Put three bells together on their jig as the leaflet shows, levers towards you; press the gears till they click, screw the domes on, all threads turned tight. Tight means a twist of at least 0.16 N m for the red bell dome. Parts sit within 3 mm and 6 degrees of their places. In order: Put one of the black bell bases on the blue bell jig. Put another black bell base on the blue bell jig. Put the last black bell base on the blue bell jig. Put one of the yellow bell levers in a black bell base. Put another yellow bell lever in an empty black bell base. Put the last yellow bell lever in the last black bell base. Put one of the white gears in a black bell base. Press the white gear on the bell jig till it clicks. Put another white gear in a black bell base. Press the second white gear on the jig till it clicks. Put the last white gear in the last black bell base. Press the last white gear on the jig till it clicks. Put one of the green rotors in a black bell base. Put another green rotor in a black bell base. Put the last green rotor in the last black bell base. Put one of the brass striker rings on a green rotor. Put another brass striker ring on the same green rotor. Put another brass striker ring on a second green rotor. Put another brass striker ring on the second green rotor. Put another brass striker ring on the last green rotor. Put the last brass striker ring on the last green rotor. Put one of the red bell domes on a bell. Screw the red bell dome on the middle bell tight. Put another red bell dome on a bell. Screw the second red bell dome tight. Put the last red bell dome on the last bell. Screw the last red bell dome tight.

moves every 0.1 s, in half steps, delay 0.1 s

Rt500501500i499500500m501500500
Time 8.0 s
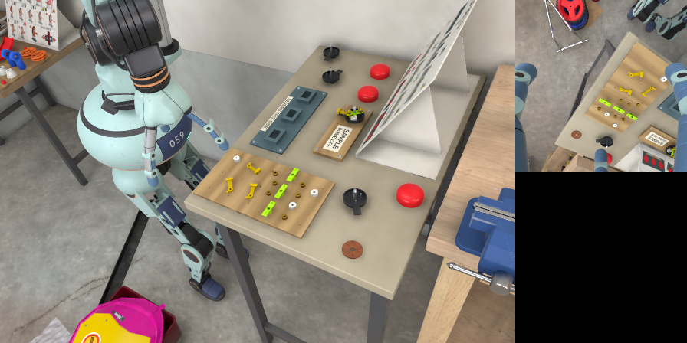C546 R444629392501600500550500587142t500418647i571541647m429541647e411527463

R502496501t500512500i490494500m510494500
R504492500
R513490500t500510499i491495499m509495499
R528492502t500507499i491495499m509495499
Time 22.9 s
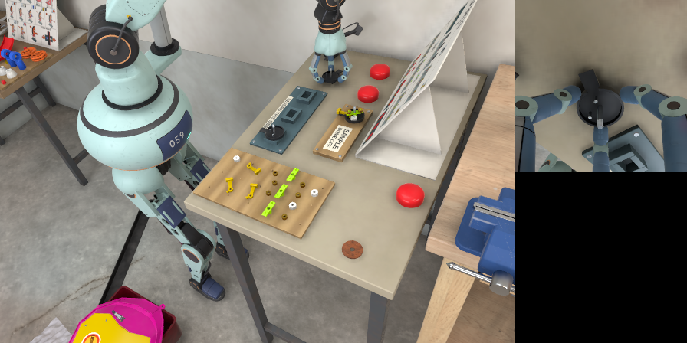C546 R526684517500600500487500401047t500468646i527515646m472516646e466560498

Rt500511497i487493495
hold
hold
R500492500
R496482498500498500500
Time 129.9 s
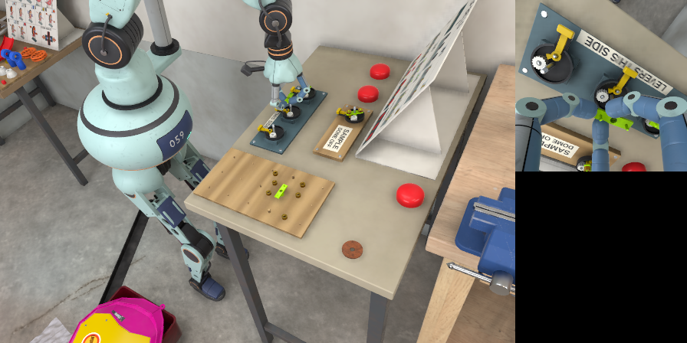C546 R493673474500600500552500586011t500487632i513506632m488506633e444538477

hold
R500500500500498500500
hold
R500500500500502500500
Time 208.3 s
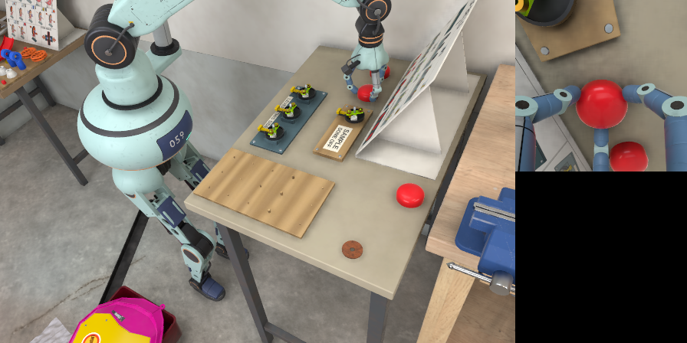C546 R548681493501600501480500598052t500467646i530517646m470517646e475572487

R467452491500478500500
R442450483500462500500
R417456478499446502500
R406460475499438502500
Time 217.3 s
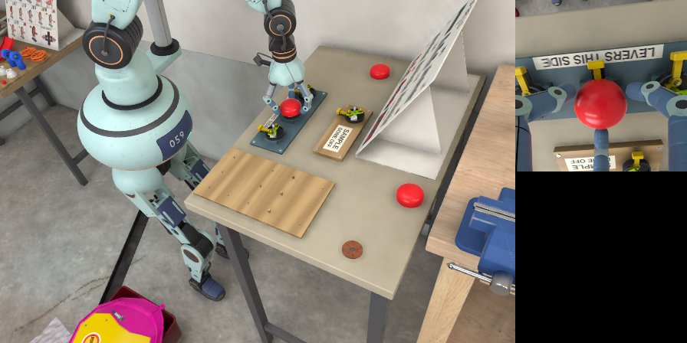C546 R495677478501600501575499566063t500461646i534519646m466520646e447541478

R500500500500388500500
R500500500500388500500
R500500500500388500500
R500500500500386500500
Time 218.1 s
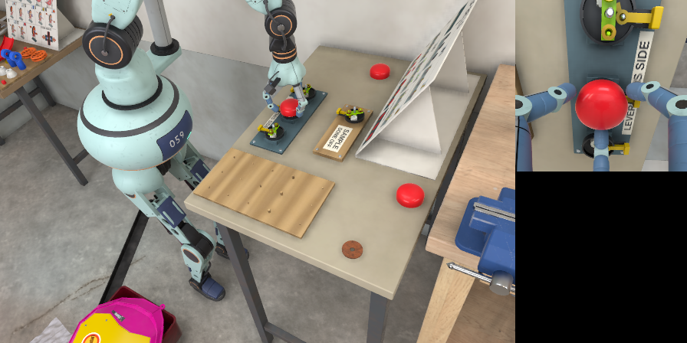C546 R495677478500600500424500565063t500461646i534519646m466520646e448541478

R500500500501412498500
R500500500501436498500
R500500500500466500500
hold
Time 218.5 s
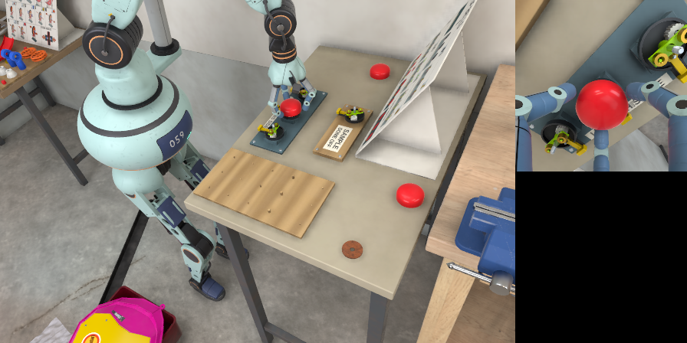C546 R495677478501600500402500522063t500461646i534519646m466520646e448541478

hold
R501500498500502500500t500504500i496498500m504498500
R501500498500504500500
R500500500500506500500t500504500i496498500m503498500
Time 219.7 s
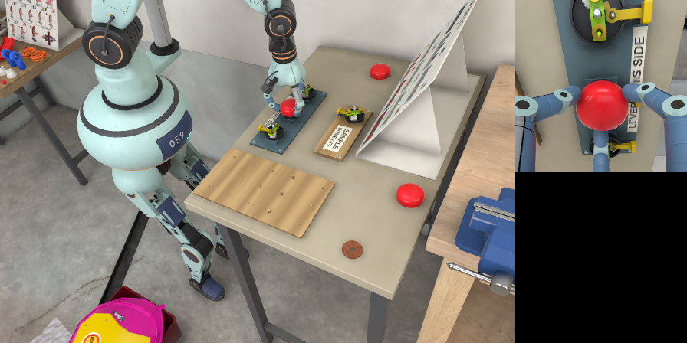C546 R495677478500600500479500598052t500468646i531516646m470517646e448541478

R500500500500614500500
R502500501500614500500i484494495
R502500501500612500500
R502500501500614500500
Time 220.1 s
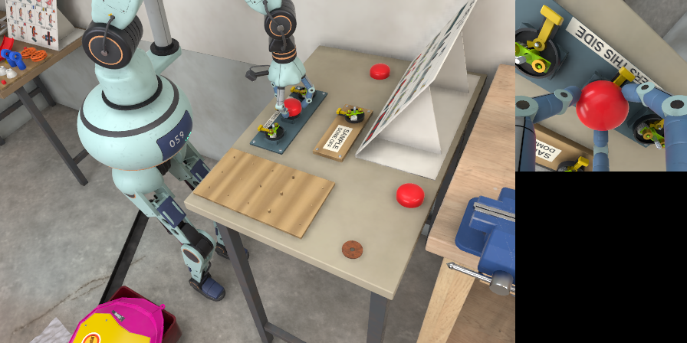C546 R495677478500600501569499572052t500467646i531516646m470517646e448541478

R503500499500614500500
R503500499500614500500
R503500499500614500500
R503500499500614500500
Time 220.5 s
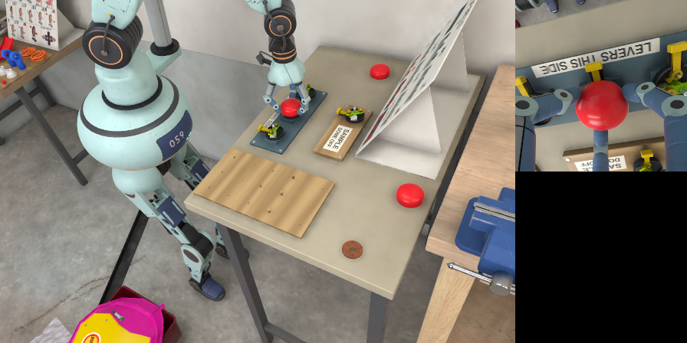C546 R495677478500600501600500495052t500467646i531516646m470517646e448541478

R503500499500614500500
R503500499498616499500
R501500498498616499500
R501500498500616500500
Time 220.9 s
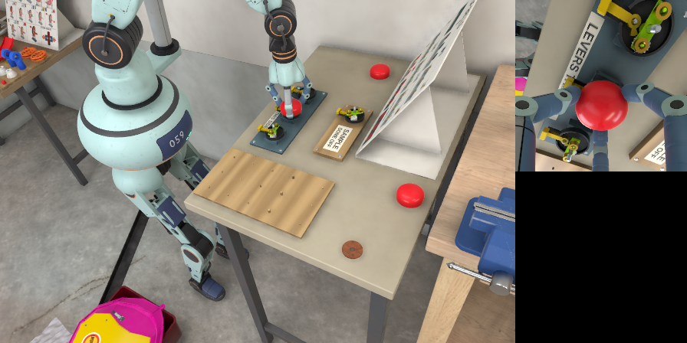C546 R495677478500600500569500428052t500467646i530516646m469517646e448541478

R501500498500614500500t500510497i484495495m514495496
R501500498498612499500
R501500498498614499500
R501498498500612500500
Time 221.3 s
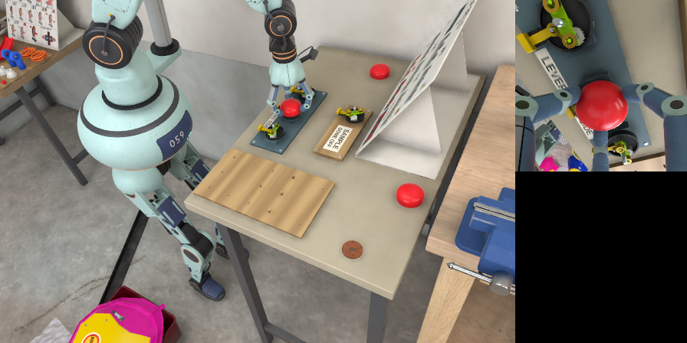C546 R495677478500600500479500402052t500467646i530516646m469517646e448541478

R501498498500614500500
R501500498500614500500
R500500500499610502500
R500500500497588501500
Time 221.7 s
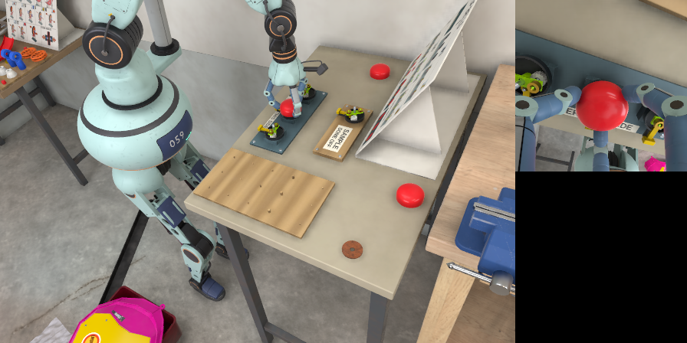C546 R495677478500600501412501452052t500468646i530516646m469517646e448541478

R500500500498562499500
R498498499500534500500
hold
hold
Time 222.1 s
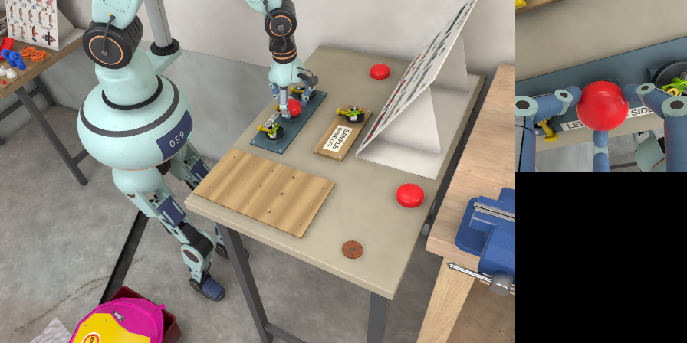C546 R495677478500600501402500480052t500468646i530517646m469517646e448541478

Rt500507498i488495497m511496497
R500500500500498500500t500502499i496498499m504499499
R500500500500494500500t500499500i501501500m499500500
R498500499500484500500t500497500i503502500m497501500
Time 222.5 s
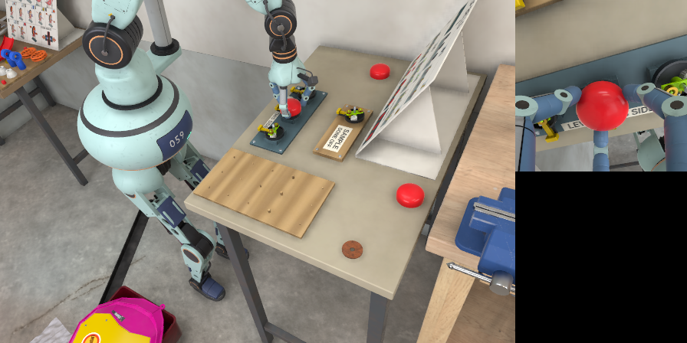C546 R495677478500600501403500476055t500466646i531517647m468518646e448541478

R498500499500446500500t500496500i503502500m497502500
R500500500500408500500
R500500500500390500500t500498500
R500500500500386500500t500498500i501501500
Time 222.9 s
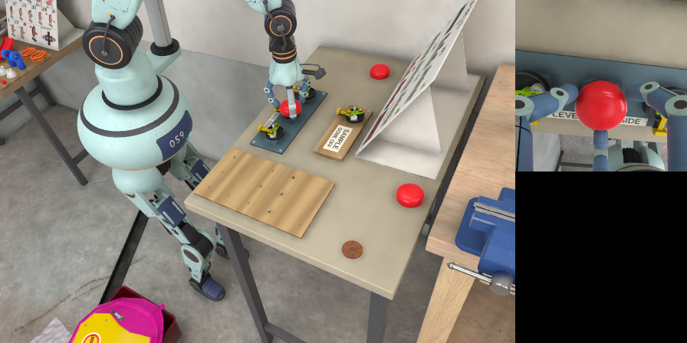C546 R495677478500600500440500420061t500463646i534519647m465520646e448541478

R500500500501386498500
R500500500501388498500t500498501
R501500498500388500500
R500500500500388500500
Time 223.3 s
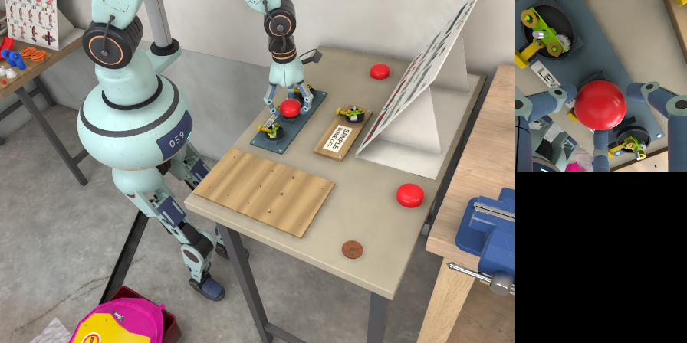C546 R495677478500600500510500401063t500461647i534520647m465520646e447541478

R500500500500386500500
R500500500500386500500
R500500500500388500500
R500500500502388501500
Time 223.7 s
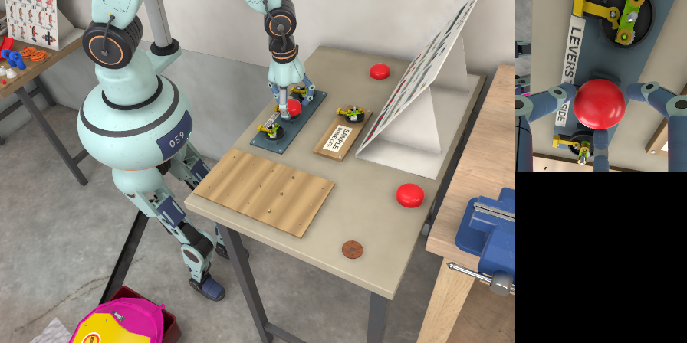C546 R495677478501600500583500444063t500460647i534520647m465520646e447541478

R500500500502388501500
R500500500500388500500
R500500500500388500500
R500498500500386500500
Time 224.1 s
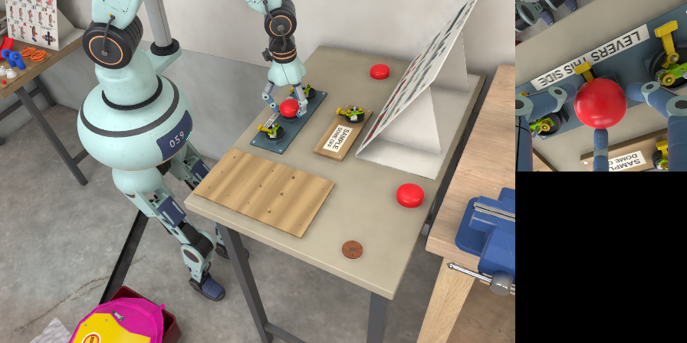C546 R495677478500600500597500526063t500460647i534520647m465520646e448541478

R500500500500386500500
R500500500500386500500
R500500500500386500500
R500500500500388500500
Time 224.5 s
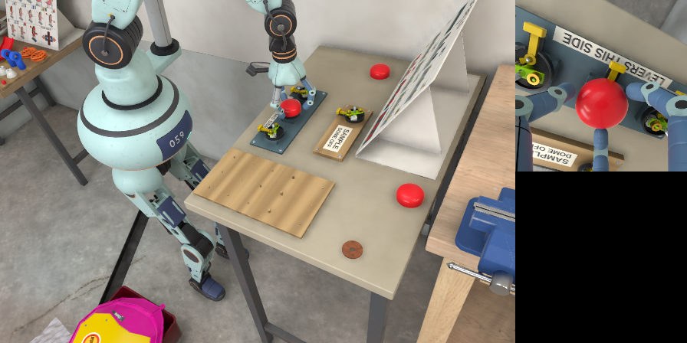C546 R495677478500600500543500590063t500460647i534520647m465520646e447541478

R500500500500388500500
R500500500500386500500
R500500500500386500500
R500500500502386501500
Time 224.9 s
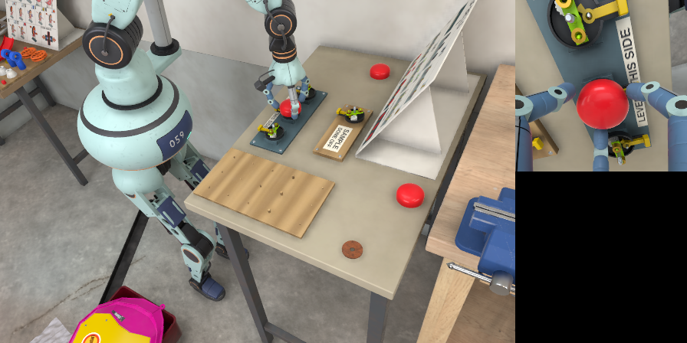C546 R495677478500600500459500591063t500460647i534520647m465520646e447541478

R500500500502388501500
R500500500501392498500
R500498500501412498500
R500498500500436500500
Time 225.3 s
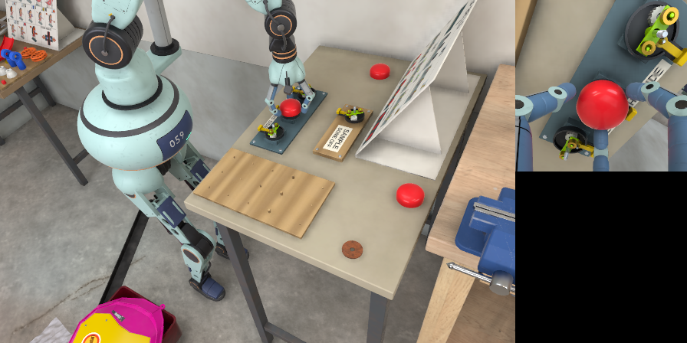C546 R495677478500600501405500531063t500460647i534520647m465520646e447541478

R500500500500466500500
hold
hold
Rt500506500i496497500m504498501
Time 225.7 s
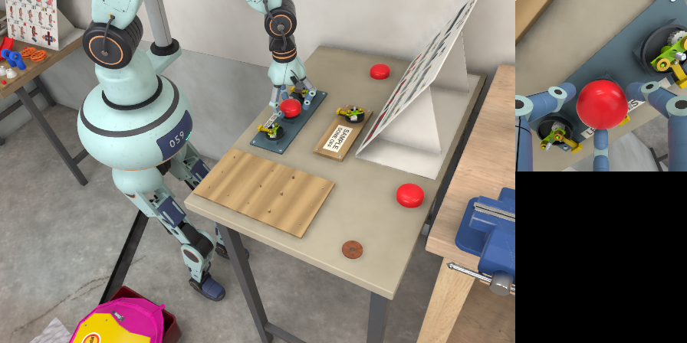C546 R495677478500600500402500522063t500460647i534520647m465520646e447541478

R500500500500502500500
R500500500500506500500t500506500i495498500m504498500
R500500500500516500500t500506500i495498500m505497500
R500500500500554500500t500503499i497499499m504498499
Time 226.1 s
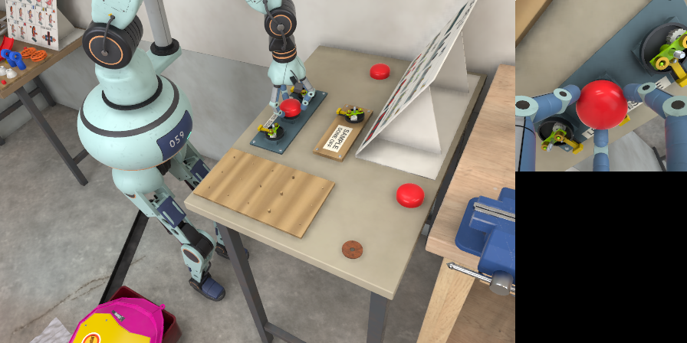C546 R495677478500600501404500528054t500466647i531518647m469518647e447541478

R500500500500592500500t500506497i491495497m509495497
R500500500500608500500t500511496i486492495m514492495
R500500500500612500500i484492495m515491495
R500500500499614502500t500511497m514491495
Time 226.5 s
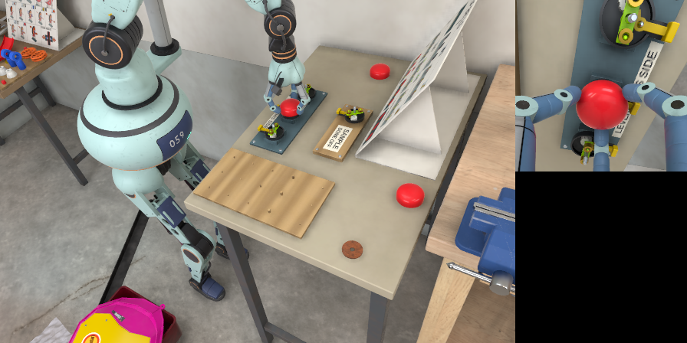C546 R495677478500600501460500592052t500467646i531517646m470518646e447541478

R502500501499614502500
R502500501500612500500
R502500501500614500500
R502500501500614500500
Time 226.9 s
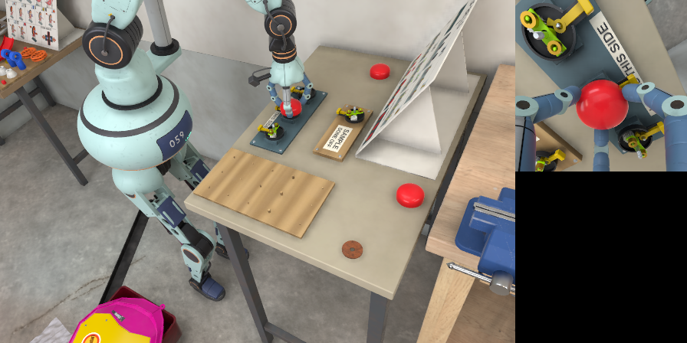C546 R495677478500600501534499594052t500467646i531516646m470518646e447541478

R502500501500614500500
R503500499500614500500
R503500499500614500500
R503500499498614499500
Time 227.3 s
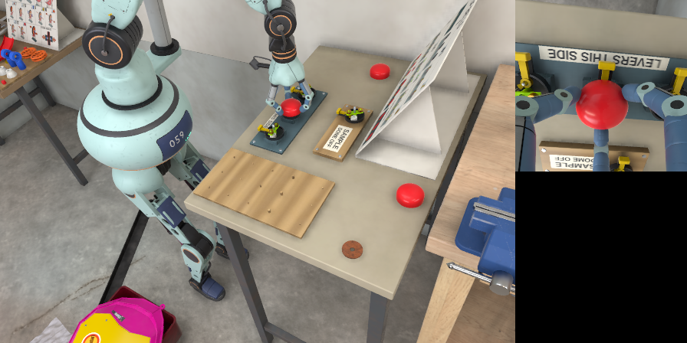C546 R495677478500600501593500536052t500467646i531516646m470517646e448541478

R503500499498614499500
R503500499500614500500
R503500499500614500500
R503500499500614500500
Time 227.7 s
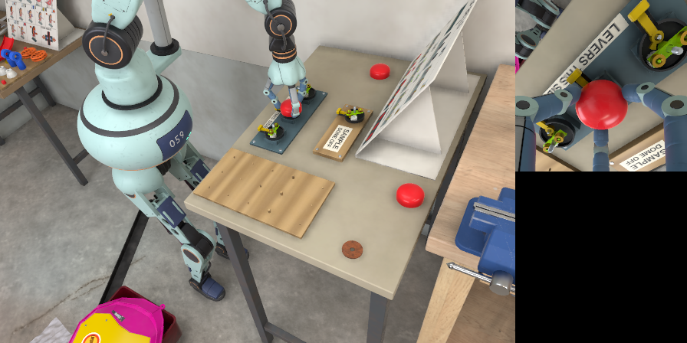C546 R495677478500600500588500452052t500467646i530516646m470517646e448541478

R501500498498612499500
R501500498498612499500
R501500498500614500500
R501500498500614500500
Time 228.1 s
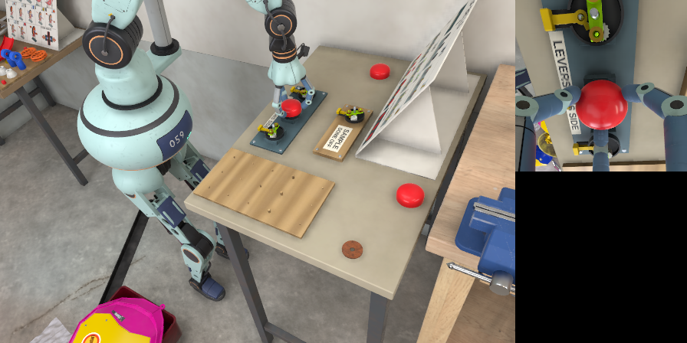C546 R495677478500600501522501402052t500467646i530516646m470517646e448541478

R501500498498614499500
R500500500498614499500
R500500500500614500500
R501500498500614500500
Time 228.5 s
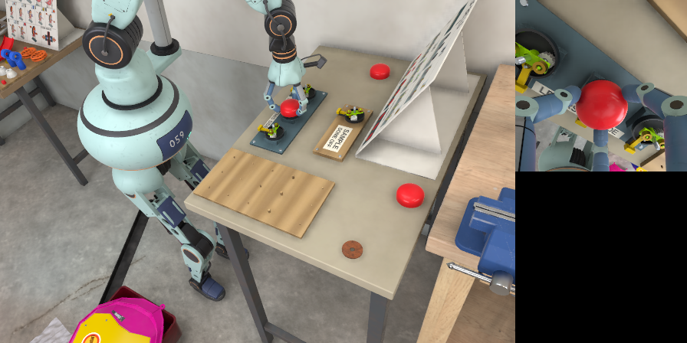C546 R495677478500600501439501420052t500467646i530516646m470517646e448541478

R501500498499610502500
R500500500499590502500
R500500500498564499500
R500500500498534499500
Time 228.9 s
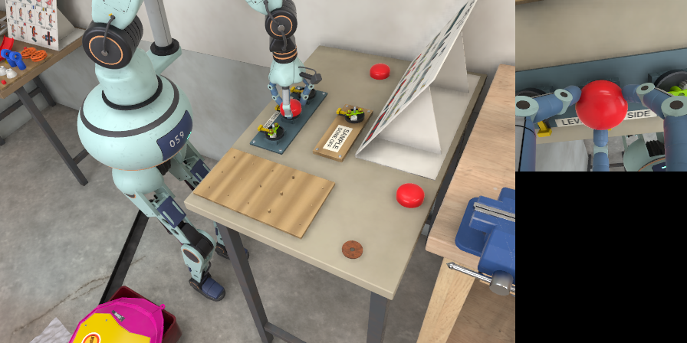C546 R495677478500600501403500476052t500467646i530516646m470517646e448541478

hold
hold
R500500500500498500500t500509498i489495497m511494497
R500500500500496500500t500503499i496498499m504498499
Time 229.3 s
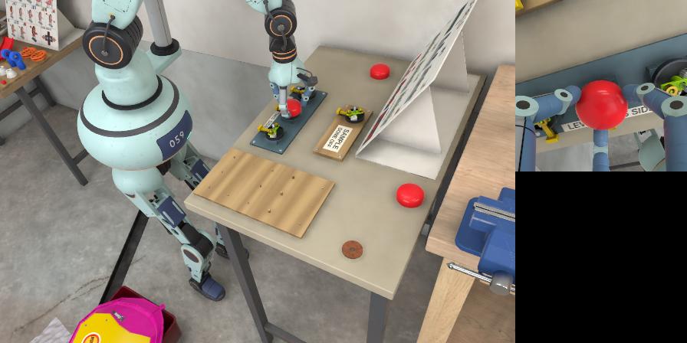C546 R495677478500600500402500480052t500467646i530517646m470517646e448541478

R500500500500494500500t500499500i501500500m499500500
R500500500500486500500t500497500i503501500m498501500
R500500500500448500500t500495500i504502500m496502500
R500500500500406500500m497502500
